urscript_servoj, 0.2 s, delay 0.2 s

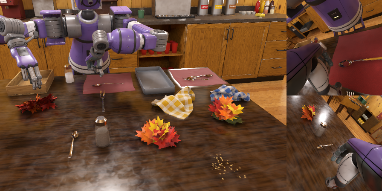R joints 126 71 -80 112 81 -65 21, 543 -258 927, 2 -1 -100, 92 38 1, 47, tips 15 15 124, 24 76 126, 6 78 125, -10 40 66. L joints 116 26 -83 115 119 -84 -67, 313 3 849, -1 5 -100, 92 40 1, 29, tips 15 -13 115, 17 -70 108, 6 -44 74, -10 -41 66. Torso joints 293. Base. Camera 1417 -97 1258, -86 27 -44, 30 95 0
servoj([2.1987, 1.2326, -1.3934, 1.9597, 1.4054, -1.1375, 0.3701]) # right
rq_move(131) # right
set_thumb([0.015, 0.015, 0.124]) # right
set_index([0.024, 0.076, 0.126]) # right
set_middle([0.006, 0.078, 0.125]) # right
set_ring([-0.010, 0.040, 0.066]) # right
servoj([2.0241, 0.4624, -1.4533, 2.0115, 2.0720, -1.4742, -1.1717]) # left
rq_move(178) # left
set_thumb([0.015, -0.013, 0.115]) # left
set_index([0.017, -0.070, 0.108]) # left
set_middle([0.006, -0.044, 0.074]) # left
set_ring([-0.010, -0.041, 0.066]) # left
set_torso([0.293])
set_base([0.000, 0.000, 0.0000])

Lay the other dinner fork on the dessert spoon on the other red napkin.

servoj([2.1501, 1.1103, -1.3832, 1.7874, 1.5374, -1.0713, 0.0278]) # right
rq_move(144) # right
set_thumb([0.015, 0.019, 0.124]) # right
set_index([0.024, 0.074, 0.125]) # right
set_middle([0.006, 0.075, 0.125]) # right
set_ring([-0.011, 0.040, 0.066]) # right
servoj([2.0287, 0.5343, -1.4558, 1.9816, 2.0387, -1.3777, -1.0827]) # left
rq_move(218) # left
set_thumb([0.017, -0.024, 0.107]) # left
set_index([0.017, -0.066, 0.108]) # left
set_ring([-0.010, -0.041, 0.065]) # left
set_torso([0.292])
set_base([0.000, 0.000, 0.0004])
